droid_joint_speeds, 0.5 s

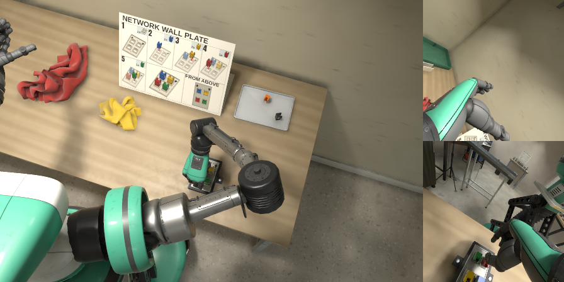R joints -18 101 -13 116 111 -82 -134, 208 -390 103, -4 -7 -100, -90 44 0, 15, tips 15 26 124, 15 68 126, 7 43 74, -10 40 66, -21 39 60. L joints 47 14 -29 129 1 -77 124, 517 24 550, 64 -77 4, -77 -64 7, 96, tips 15 12 123, 21 -106 124, 4 -106 125, -13 -107 122, -28 -104 102. Torso joints 330. Base. Camera -124 -365 1339, 35 -5 -93, -15 -99 0

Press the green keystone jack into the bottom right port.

[0.45, 0.48, -0.41, 0.51, 0.29, 0.28, 0.06, 0.85, 0.000, 0.000, 0.000, 0.000, 0.000, 0.000, 0.000, 0.000, 0.000, 0.000, 0.000, 0.000, 0.000, 0.000, 0.000, 0.00, 0.00, -0.01, -0.01, -0.01, 0.01, 0.00, 0.00, 0.000, 0.000, 0.000, 0.000, 0.000, 0.000, 0.000, 0.000, 0.000, 0.000, 0.000, 0.000, 0.000, 0.000, 0.000, 0.002, 0.000, 0.000, 0.000]
